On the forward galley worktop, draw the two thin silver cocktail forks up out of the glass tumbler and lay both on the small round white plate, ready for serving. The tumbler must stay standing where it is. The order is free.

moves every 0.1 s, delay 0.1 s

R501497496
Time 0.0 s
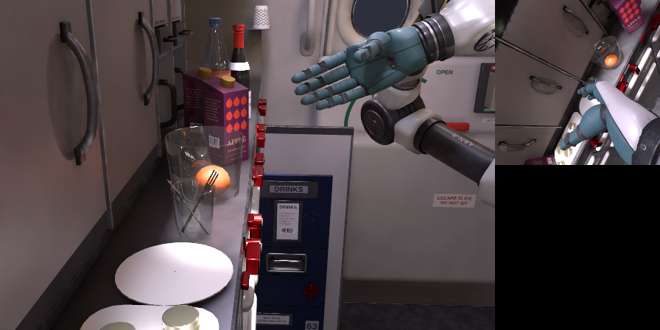C519 R526523415425517436445539574096t515488623i521606624m504606625r487607622l472604602e571554484

Rm500498500
Ri498500500m500481499r500489501l500498501
Ri496500500m500456485r500458494l502476507
Ri495500500m502444462r502436467l506446496
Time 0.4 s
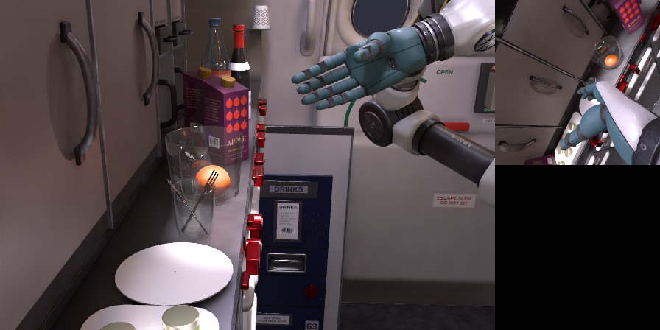C519 R526523415425517436445540574092t515488623i519606624m504585623r487591622l472598605e570555484

Rm502458456r503448447l507438468
Ri498500500m502481468r502475456l504461454
Rl502488462
Rm500499494
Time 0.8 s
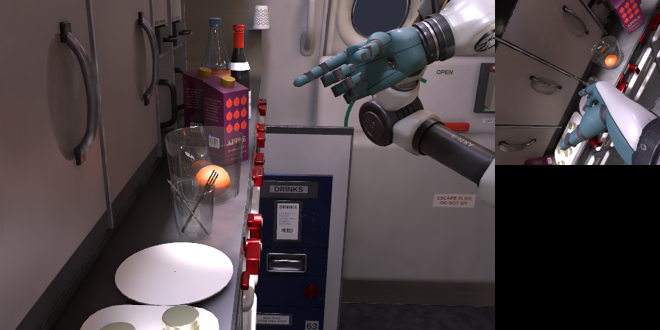C519 R526523415425517436445540574071t515488623i516604624m506544580r490539572l478538570e570555484

Rt500501500i499499500m500500495r500501495l501501494
R499496496498501500500t500511501i499489501
R498496496494504499500t500514501l500500499
R495496497489506499500t500515501i500485501
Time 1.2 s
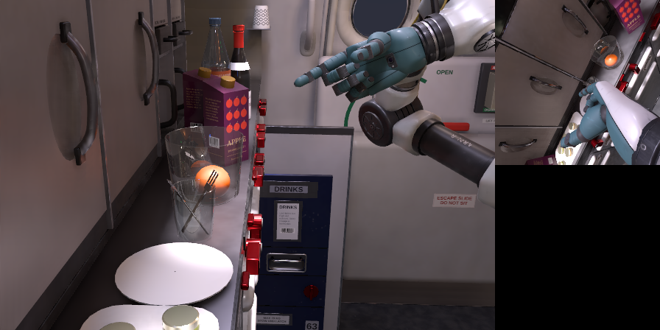C519 R526523415425516436446541573062t515494624i515598625m506543574r490540567l479539560e570555484

R495495498485508499500t500513500i500487500
R492494498482509499500t499513500i500487500
R491495499482510499500t500513500i500488500
R493495499482509499500t500512500i500488500
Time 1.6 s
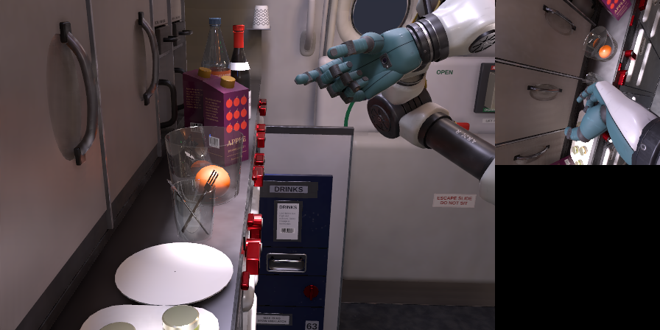C519 R522521416417502444456559568034t515513624i515580625m506543574r490540566l479539560e575550485

R493495498481509499500t500510500i500488500
R492495499482509499500t500509500i500495500
R492495500482509499500t500502500i500495500
R491495500482509499500t500503500
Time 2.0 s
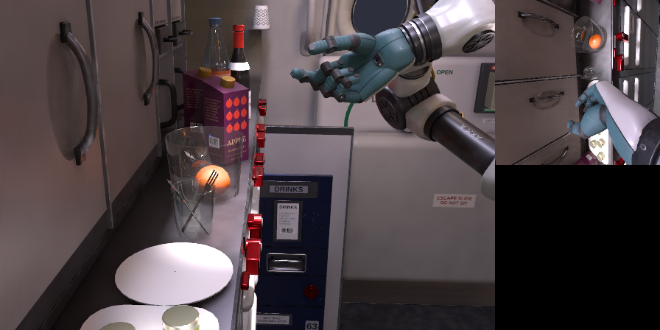C519 R519520417411492455464574557019t515523624i515571625m506543574r490540566l479539560e578547486

R491496500482509499500i500496499
R492496500482509499500t501511498i501489498m500500498r500501498l500500498
R492496500482509500500t500504499i500495499m500501500r500500499l501500500
R492496500482509500500t501510498i501490498m500500498r500500497l500500498
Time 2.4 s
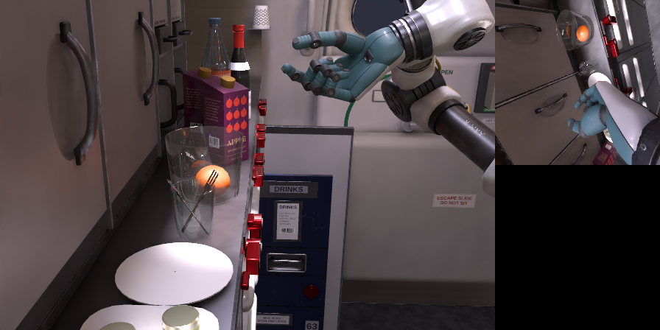C519 R515519419406483470471587540010t515529624i516564624m506543573r490540565l478539559e580542485

R492496500482509499500t499496501i499505501m500500502r500500501l500500501
R491496500482509499500l500500501
R491496501482509499500m500500502
R491497501482509500500
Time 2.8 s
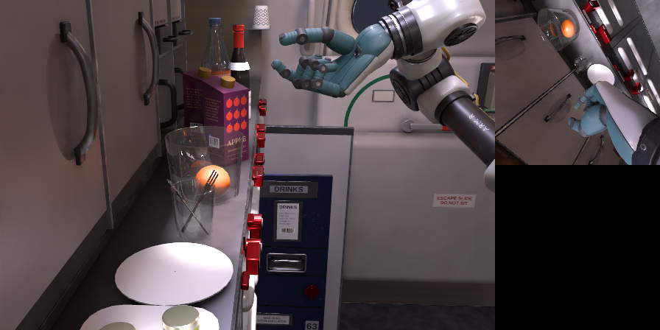C519 R511518421403478488476595519012t515527624i515566625m506543574r490540566l478539559e583537484

R491497501482509500500t500499500
R491498500483509500500
R492497500482509499500
R492497500482509499500
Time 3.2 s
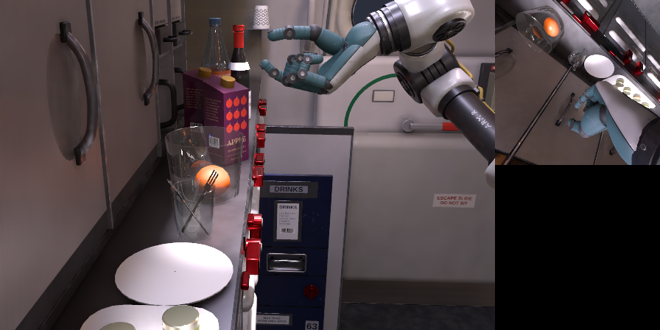C519 R507518424403477506477597498014t515526624i515567625m506543575r490540566l479539560e585532483

R491497501482509500500
R491498501482509500500
R491497501482509500500
R491497500482509500500
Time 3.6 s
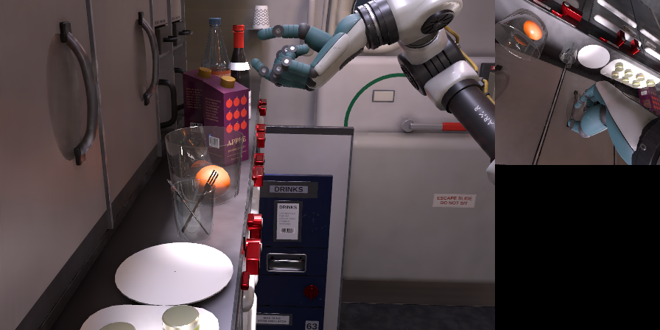C519 R504518426405482524476594476014t515526624i515567625m506543575r490540566l479539560e585528481

R491497500483509500500
R491498500483510500500
R491497500482510501500
R491498500482509501500
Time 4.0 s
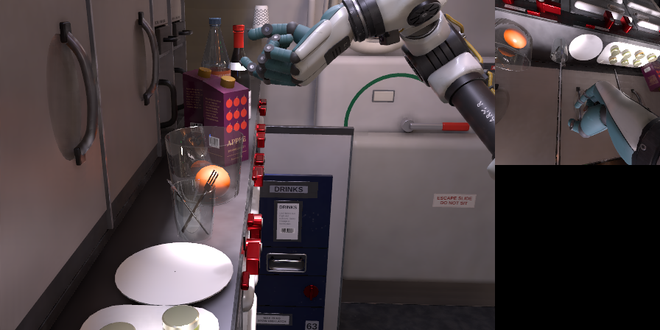C519 R500517427409490540472586457014t515526624i515567625m506543575r490540566l479539560e586524478

R491498500483509501500
R491497500483509500500
R491497500482510500500
R491497499482510501500
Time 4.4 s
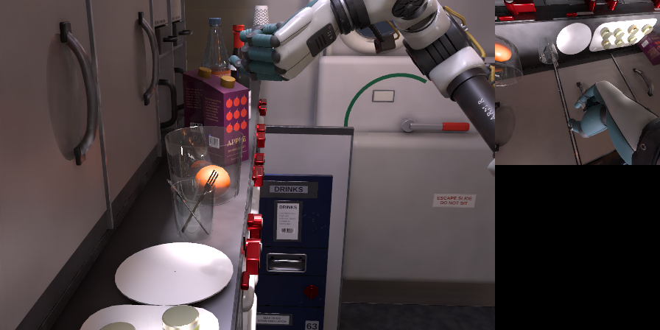C519 R497517429415501553464572441014t515526624i515567625m506543575r490540566l479539560e586520476

R491497499482510501500
R491497500483509501500
R491497500483509501500
R491497500483510501500
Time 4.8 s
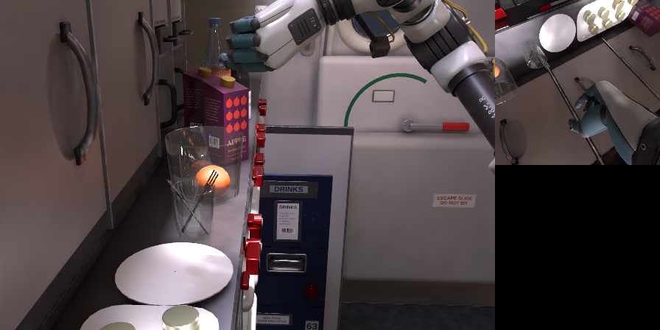C519 R493517430423515562454555430014t515526624i515567625m506543575r490540566l479539560e585517473

R491497499483510501500
R491497499482510501500
R491497499482510501500
R491497500483510501500
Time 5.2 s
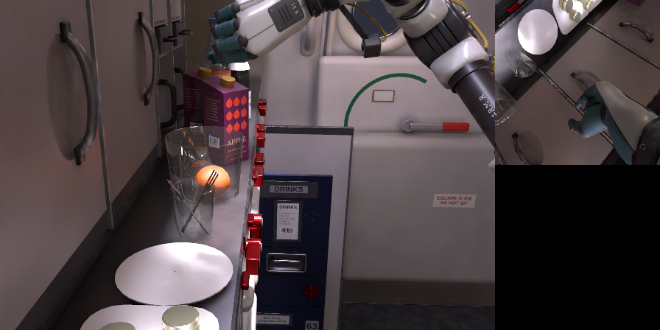C519 R490517431432531567444537426014t515526624i515567625m506543575r490540566l479539560e584515470

R490497500483510501500
R490496500482510501500
R491496500482510501500
R491496500483510501500
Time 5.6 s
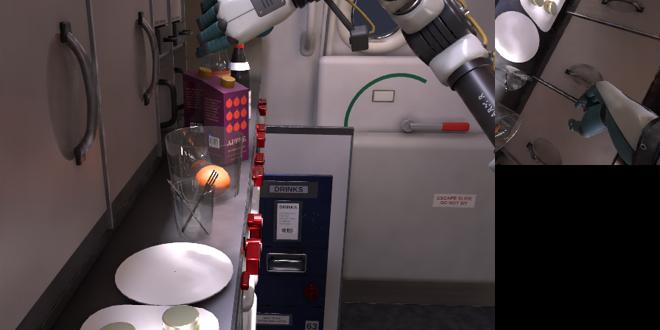C519 R486517431442547566433518428014t515526624i515567625m506543575r490540566l479539560e582513468

R491497500483510501500
R491496500483510501500
R492496500484509501500
R493496500486508500500
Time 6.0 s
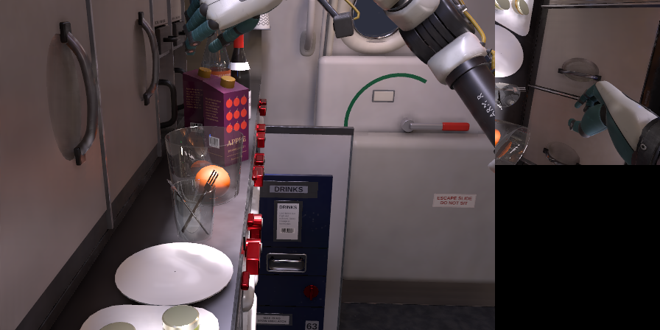C519 R483517432450562561423500436014t515526624i515567625m506543575r490540566l479539560e580512466

R494497500488507500500
R496497500492505500500
hold
hold
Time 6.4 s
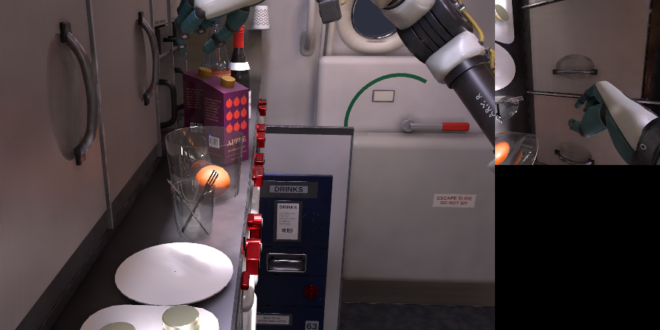C519 R480517432455571555418491444014t515526624i515567625m506543575r490540566l479539560e579512464

hold
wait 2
R501498497
R501497497
hold
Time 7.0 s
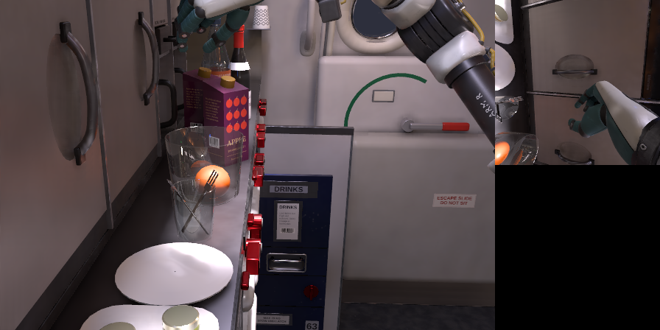C519 R481516432455571555418491444014t515526624i515567625m506543575r490540566l479539560e579511464

hold
hold
R501500498
R500505498e498508502
R500511498e497515501
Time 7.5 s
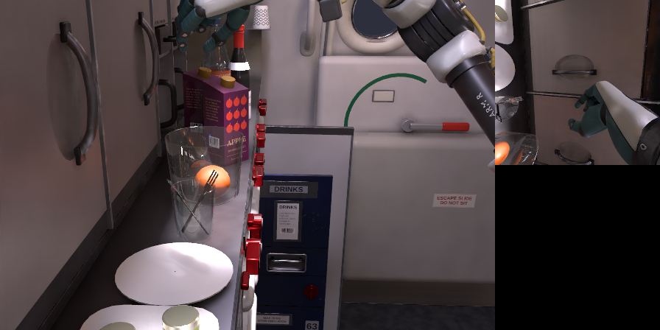C519 R481516432455571555418491444014t515526624i515567625m506543575r490540566l479539560e579511464

R500518498e497523501
R500522498e497527501
R500526498e496530503
R500526498e495530503
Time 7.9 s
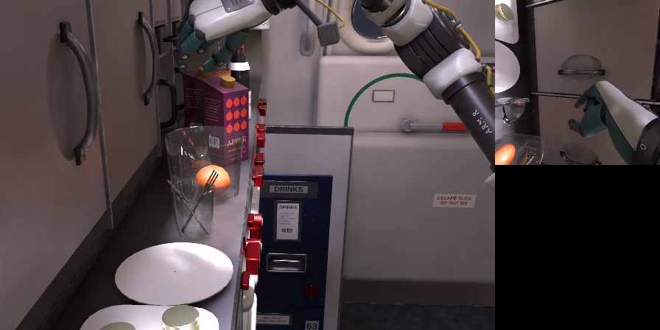C519 R480527432455571555418492444014t515526624i515567625m506543575r490540566l479539560e578521464

R500523498e496528502
R500520498e496526500
R501518498501500500500e497525499
R501521498e496527501
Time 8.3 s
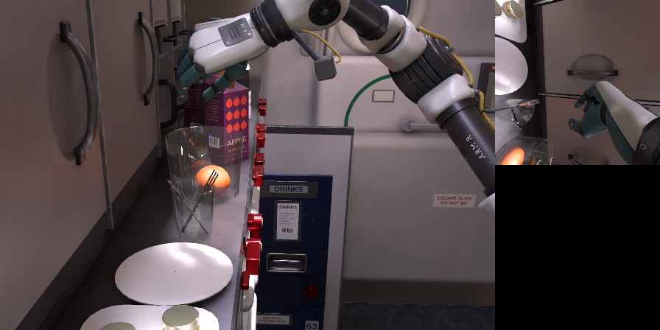C519 R480536431455570555418492444014t515526624i515567625m506543575r490540566l479539560e577531464

R501520498e496527501
R500520499e496527501
R501519499e496527500
R501520499e496528501
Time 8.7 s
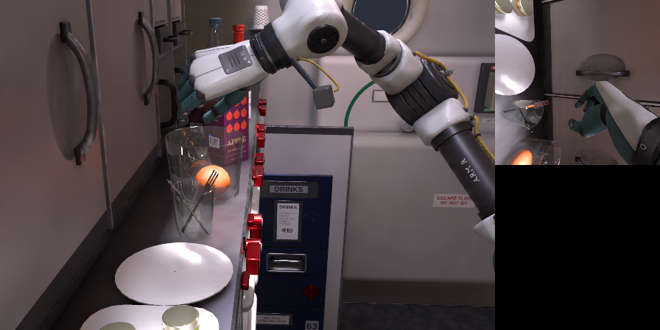C519 R480544431455570555418492444014t515526624i515567625m506543575r490540566l479539560e576539464

R501519499e496528501
R501520499e496528501
R502519499e496528501
R502519499e496528501
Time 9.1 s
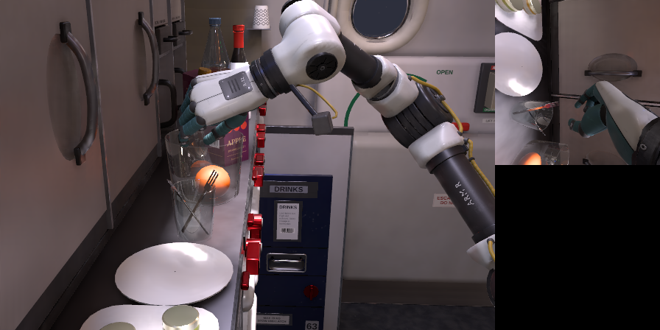C519 R480553431455570555418492444014t515526624i515567625m506543575r490540566l479539560e576550464

R502514500e497526499
R502509501e498521498
R503502501
R503498500499500501500
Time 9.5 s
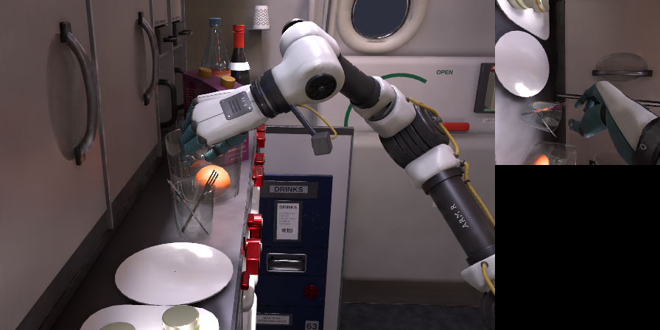C519 R480559431455570555418492444014t515526624i515567625m506543575r490540566l479539560e575559463

hold
R501500500500500500500
hold
hold
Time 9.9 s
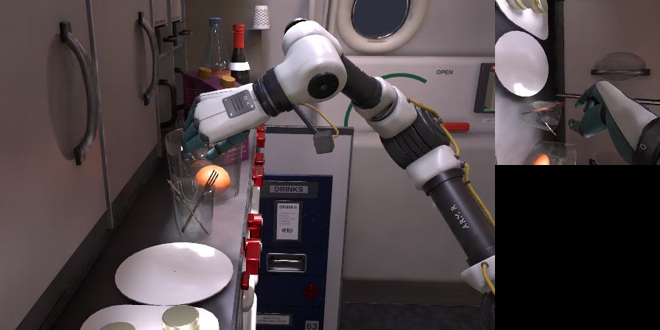C519 R481559432455570555418491444014t515526624i515567625m506543575r490540566l479539560e576560464

R492505496501500501500
R484511495502500502500
R476516494503500502500
R476517495504500502500t500501500
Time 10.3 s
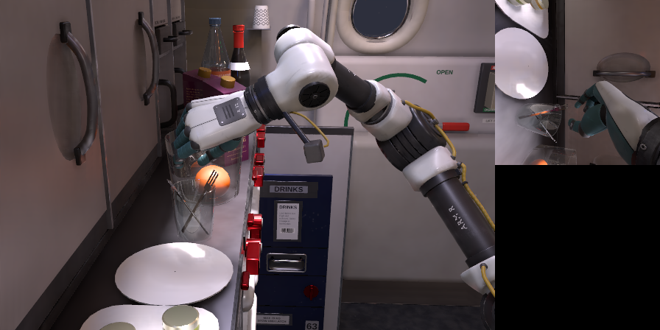C519 R475562431454568556418491443014t515526624i515567625m506543575r490540566l479539560e572560463

R481516498503500502500t501505499i501496499m500500499r500500499l500500499
R491515503502500502500t500502500i500498500m500500499r500499500l501500500
R498513507t500503500i500497500r500500499
R502511508500500501500t501506499i501495499m500500497r500500497l500500498
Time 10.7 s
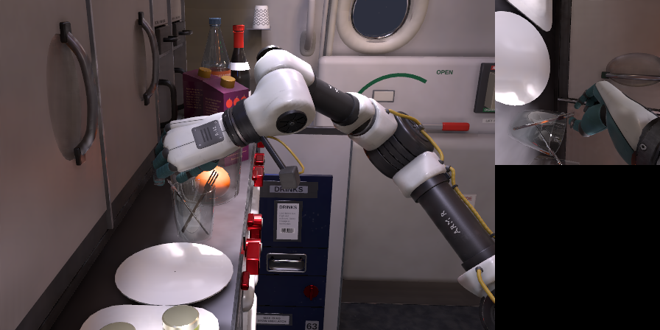C519 R469568431452565559418491443010t515529624i515565625m506543574r490540566l479539559e568563463

R503506505t500501500i500499500m500500501r500501500l500500501
Rt500498501i499502501r500500501l500500501
R502499499
Rt500503500i500497500
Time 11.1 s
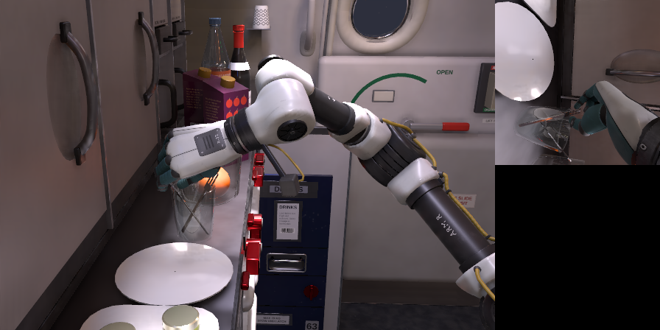C519 R469571433452565559418491443010t515529625i515565626m506543574r490540566l479539560e567569466

Rt500506500i501494500
R501498500
Rt500505500i501495500
Rt500505500i500495500
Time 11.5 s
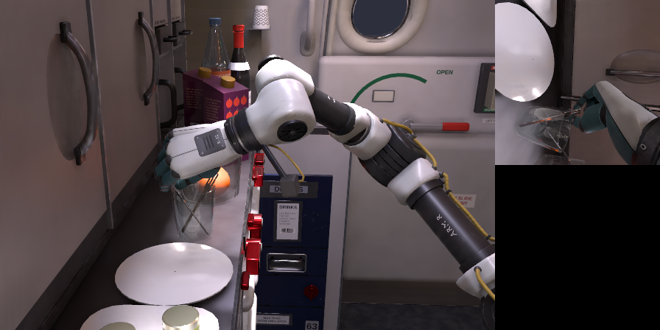C519 R469571433452565559418491443002t515534625i516560626m506543575r490540566l479539560e567569466

Rt500505500i500495500
Rt500505500i500495500
Rt500502500i501495500
Rt501505498i501495498m500500499r500500499l500500499
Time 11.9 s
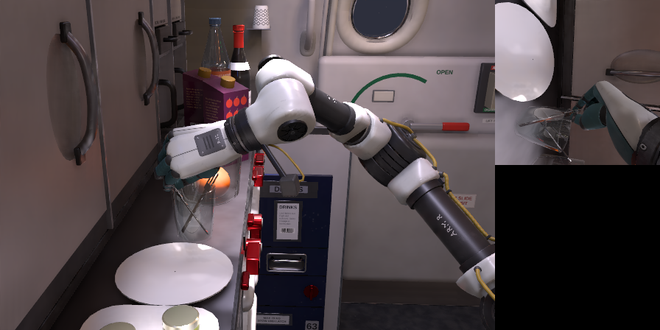C519 R469571433452565559418491443000t515538625i516555626m506543575r490540566l479539560e567569466

Rt501508496i501492496m500500497r500500497l500500497
Ri501493497l501500497
Rt501510497i501492497m500500497r500500497
Rt502509498i501492498m500500497r500500497l501501497
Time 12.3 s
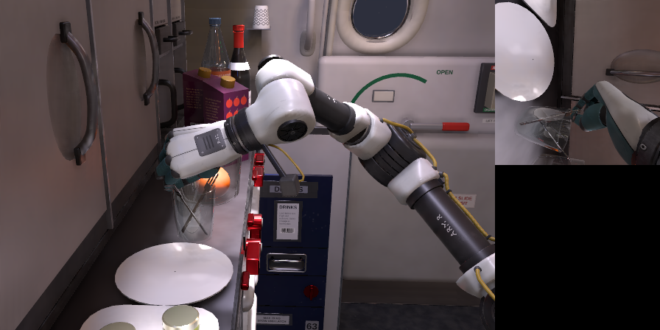C519 R469571433452565559418491443000t514540624i516553625m506543572r490540563l479539557e567569466

Rm500500497
Rm500500497r500500497
Rm500500497r500500497l500500498
hold
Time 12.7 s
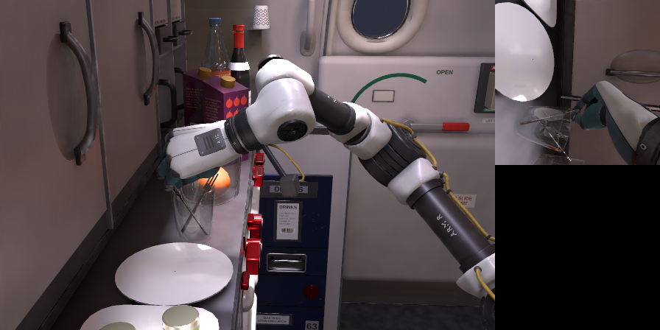C519 R470571433452565559418491443000t514540624i516553626m506544568r490540560l479540554e567569466

Rm500500497r500501498l500501498
R501499501
hold
Rt503508498m500501498r500501499l500501499
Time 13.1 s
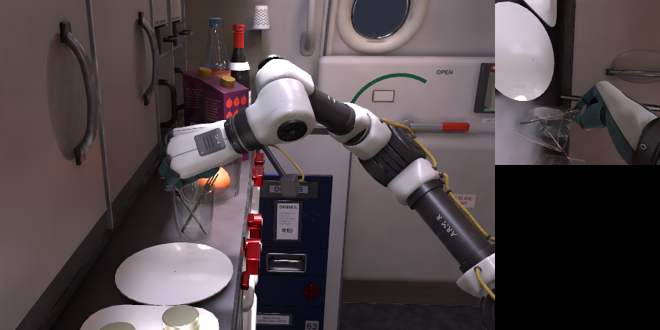C519 R469571433452565559418491443000t514540624i516553626m506544565r490541558l479541552e567569466

hold
hold
R505491504r499501499
R508482509
R509472511
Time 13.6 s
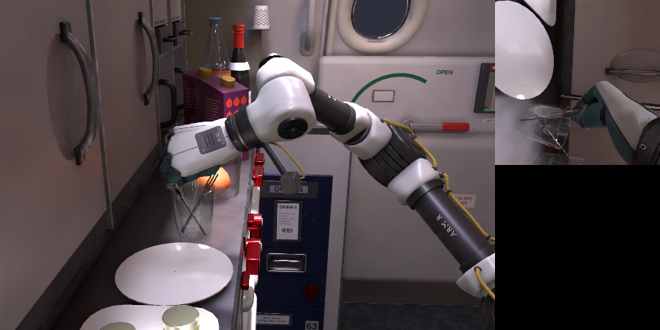C519 R470570435452565559418491443000t515540625i516553626m506545563r490542557l478542551e567569467

R507466509
R504457505
R502451501
R501453499
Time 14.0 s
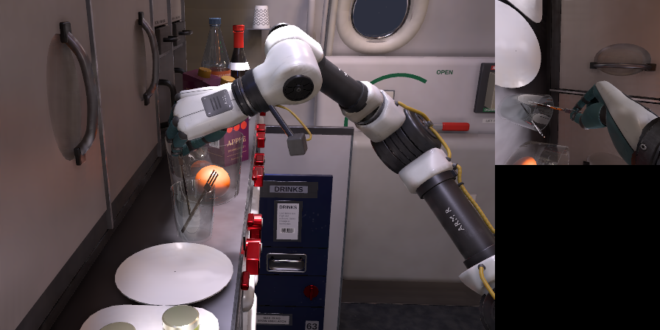C519 R472555438452565559418491443000t516540625i516553626m506545563r490542557l478542551e572561463

R501462498
R501478499
R501491500
hold
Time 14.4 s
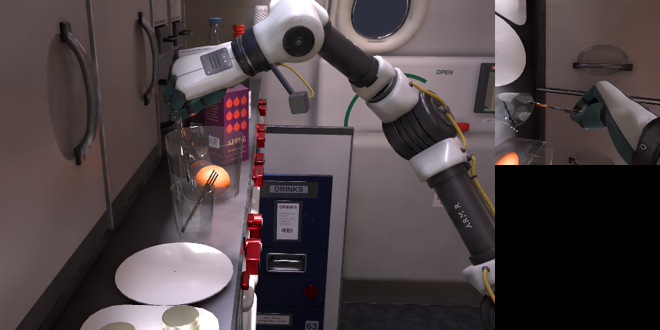C519 R472543437452565559418491443000t516540625i516553626m506545563r490542557l478542551e574552454

hold
hold
R501498490503497502500
R499498481506495504500
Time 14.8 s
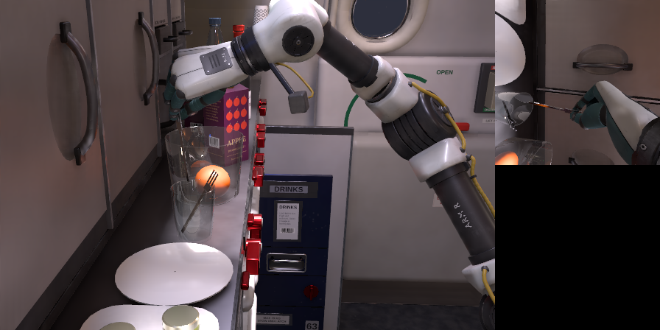C519 R472543438452565559418491443000t516540625i516553626m506545563r490542557l478542551e574552454

R499503472509492506500
R499510468511490507500
R499522469512489508500
R500532472512489508500
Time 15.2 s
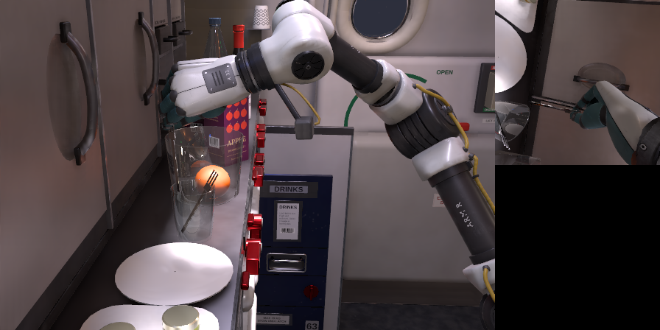C519 R471545426440553560426493433000t516540625i516553626m506545563r490542557l478542551e575551454

R501538473512488508500
R502537474512488507500
R506533475510491504500
R510529476506494501500
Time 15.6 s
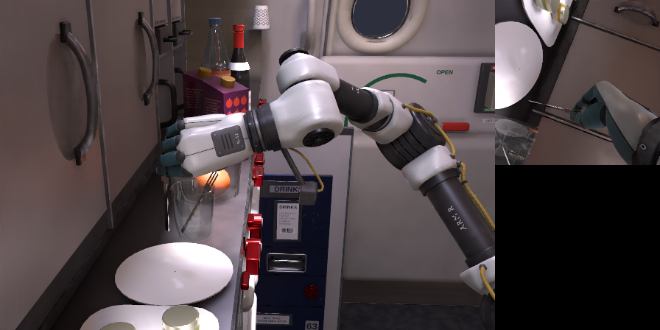C519 R470560416426536557439498421000t516540625i516553626m506545563r490542557l478542551e573559461

R514523478502497496500
R517519480499499491500t500508497
R517515482498500489500
R516515485497500488500
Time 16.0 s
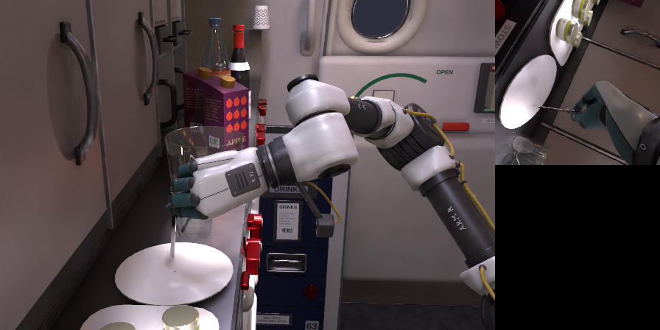C519 R475570407426539555442504419000t515541624i516553626m506545563r490542557l478542551e572559461

R513515488497501488500
R512516490497501488500
R512516492497501488500
R512518495497501488500
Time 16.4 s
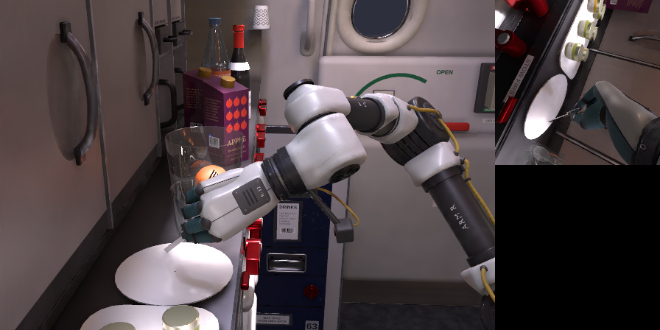C519 R481579402436554554442511419000t515541624i516553626m506545563r490542557l478542551e572555457

R510520498497501488500
R508521500497502489500
R506518501498502490500
R505514501499501492500t502506498i501494498
